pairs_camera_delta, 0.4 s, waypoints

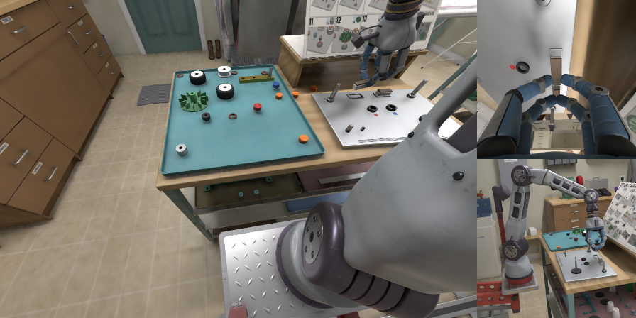R 403 -241 470, 30 53 79, -9 -81 58, 11, tips 18 -12 147, 18 14 147, -18 6 144, -18 -6 144. Base. Camera 317, 0 -58 -82

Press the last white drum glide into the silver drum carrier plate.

position x=+4 y=+6 z=+12 rotation rx=-0.1 ry=+0.5 rz=+0.4 grip=-11 thumb thumb_x=+0 thumb_y=+13 thumb_z=-6 index index_x=+0 index_y=-19 index_z=-8 middle middle_x=+0 middle_y=-10 middle_z=-5 ring ring_x=+0 ring_y=+9 ring_z=-4 | base forward=+0 left=+0 turn_left=+0.0
